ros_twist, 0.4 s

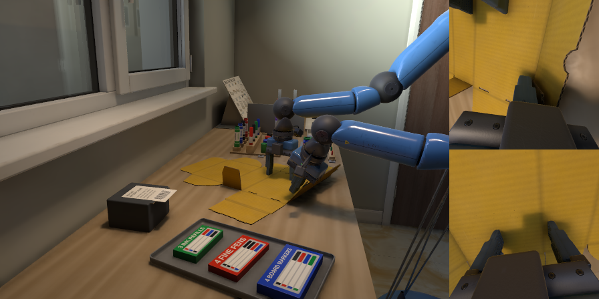R 563 43 15, 0 0 -100, 100 -8 0, 77. L 463 176 31, 41 -25 -88, -89 11 -45, 0. Base. Camera 139 1096 414, 51 -82 -27, -85 -53 1

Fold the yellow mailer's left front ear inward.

right_twist: {linear: {x: 0.000, y: 0.000, z: 0.004}, angular: {x: 0.00, y: 0.00, z: -0.01}}
right_gripper: {position: 0.078}
left_twist: {linear: {x: 0.038, y: -0.063, z: 0.031}, angular: {x: 0.16, y: 0.20, z: 0.03}}
left_gripper: {position: 0.012}
cmd_vel: {linear: {x: 0.000, y: 0.000}, angular: {z: 0.000}}
